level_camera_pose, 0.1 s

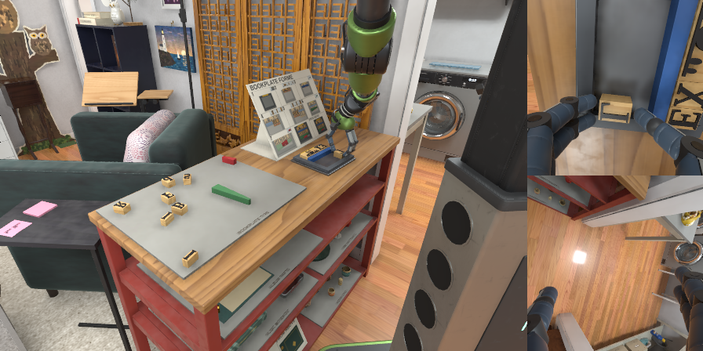R 688 306 930, 15 78 60, 18 -62 76, 126, tips 0 -75 146, 12 74 147, -12 74 147. L 289 491 1094, 2 100 -2, -72 3 69, 41, tips 0 30 145, 12 -29 147, -12 -29 147. Base. Camera 527, 0 48 88, 100 0 0
R672576483515578560518438576126t500500500i500500500m500500500 L572623523502600498428503569041t500500500i500500500m500500500 B500500500

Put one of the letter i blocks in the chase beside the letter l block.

L572623523502600498428503569042
